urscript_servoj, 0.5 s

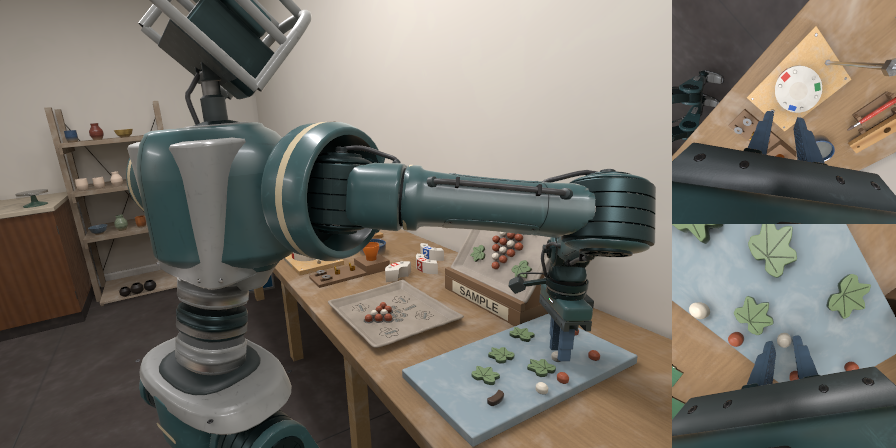R joints 78 65 -106 86 -93 63 76, 450 -417 45, 0 1 -100, 81 59 1, 26. L joints 88 43 -84 40 86 -92 97, 591 460 222, 1 -1 -100, 99 17 1, 30. Torso joints 431. Base. Camera -326 -569 528, 70 66 -27, 66 -75 -8
servoj([1.3688, 1.1329, -1.8559, 1.4957, -1.6193, 1.0916, 1.3261]) # right
rq_move(196) # right
servoj([1.5408, 0.7475, -1.4670, 0.6964, 1.4992, -1.6007, 1.6893]) # left
rq_move(186) # left
set_torso([0.431])
set_base([0.000, 0.000, 0.0000])

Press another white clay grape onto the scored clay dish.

servoj([1.3469, 1.1193, -1.8585, 1.4747, -1.6212, 1.0679, 1.3214]) # right
rq_move(197) # right
set_base([0.000, 0.000, -0.0001])
